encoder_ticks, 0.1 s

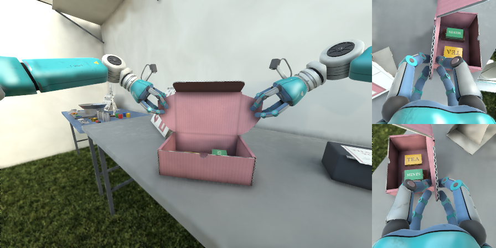R joints 65 43 -37 72 -75 71 -97, 600 -134 169, 13 78 -61, 65 -53 -54, 20, tips 0 -15 123, 15 0 124, 0 18 123, -16 0 123. L joints 66 48 -41 69 -67 72 -103, 601 175 170, 11 -78 -62, -65 -53 55, 16, tips 0 13 124, 16 0 123, 0 -16 124, -16 0 123. Torso joints 365. Base. Head 10 14. Camera 170 16 226, 95 17 -25, 18 -98 0
2783,2535,1624,2867,1194,2853,945,20,0,-15,123,15,0,124,0,18,123,-16,0,123,2794,2595,1582,2831,1284,2869,874,16,0,13,124,16,0,123,0,-16,124,-16,0,123,365,0,0,2048,2164,2211

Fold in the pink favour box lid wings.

2741,2594,1603,3029,1098,2734,1159,12,0,-10,123,9,0,123,0,14,123,-10,0,123,2748,2665,1567,3005,1207,2727,1075,10,0,8,124,10,0,123,0,-16,124,-11,0,123,365,0,0,2048,2164,2211
